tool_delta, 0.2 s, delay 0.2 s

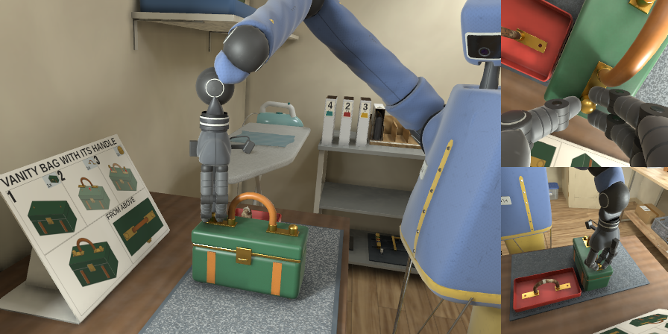R -66 335 833, 0 100 0, 14 -1 -99, 8, tips 0 -16 176, 15 14 177, -15 15 177. Camera 496, 1 27 96, 100 -5 0

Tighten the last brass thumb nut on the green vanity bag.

R503501499500500585492t500509497i500495498m500493497
